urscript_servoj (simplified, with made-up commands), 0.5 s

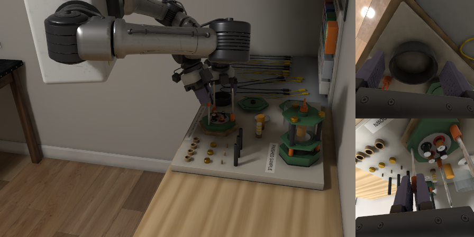R joints 85 -3 -113 112 64 -94 -27, 354 56 151, 37 -23 -90, 54 84 0, 11. L joints 48 57 -77 113 61 -78 -18, 414 285 59, 0 0 -100, 96 28 0, 94. Torso joints 535. Base. Camera 339 -1117 728, -6 87 -48, 100 4 -6
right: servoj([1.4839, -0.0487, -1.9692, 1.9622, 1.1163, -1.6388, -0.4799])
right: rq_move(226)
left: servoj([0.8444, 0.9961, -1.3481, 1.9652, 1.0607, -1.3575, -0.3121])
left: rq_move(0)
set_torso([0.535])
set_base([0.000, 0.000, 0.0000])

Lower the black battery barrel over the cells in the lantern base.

right: servoj([1.3671, -0.0721, -2.0803, 1.8488, 0.9922, -1.5606, -0.4812])
right: rq_move(185)
left: servoj([0.8321, 0.9888, -1.3541, 1.9491, 1.0462, -1.3412, -0.3189])
left: rq_move(52)
set_base([0.000, 0.000, -0.0002])
